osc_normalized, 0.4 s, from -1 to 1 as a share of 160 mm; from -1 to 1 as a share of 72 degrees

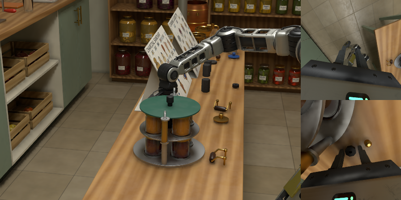R 486 -339 17, 0 0 -100, 79 -61 0, 42. L 268 390 273, 0 0 -100, 57 -82 0, 30. Base. Camera 829 1324 774, -15 -92 -36, -99 16 1

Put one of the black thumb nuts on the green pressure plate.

[-0.001, 0.000, -0.008, 0.000, 0.000, 0.000, 0.96, 0.000, 0.000, 0.000, 0.000, 0.000, 0.000, 0.45, 0.000, 0.000, 0.000]
